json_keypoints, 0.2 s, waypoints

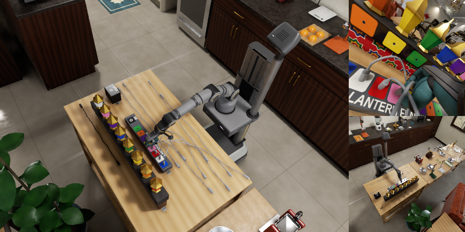R 701 45 69, 4 7 -100, 95 -32 2, 0, tips 14 29 90, 16 45 91, 6 38 53. Base. Camera 1118 745 1444, -38 -47 -80, -82 57 5
{"arm": {"points": [696.0, 36.5, 188.1, 691.7, 48.2, 68.3, 710.7, 41.9, 68.7], "thumb": [14.2, 28.5, 89.8], "index": [15.8, 44.6, 91.3], "middle": [5.7, 37.7, 53.5]}, "base": [0.0, 0.0, 0.000]}

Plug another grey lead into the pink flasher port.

{"arm": {"points": [696.5, 37.2, 175.4, 690.7, 48.6, 55.7, 709.7, 42.3, 55.8], "thumb": [17.2, 45.5, 80.8], "index": [19.8, 29.6, 81.2], "middle": [5.7, 37.8, 53.0]}, "base": [0.2, 0.0, 0.000]}
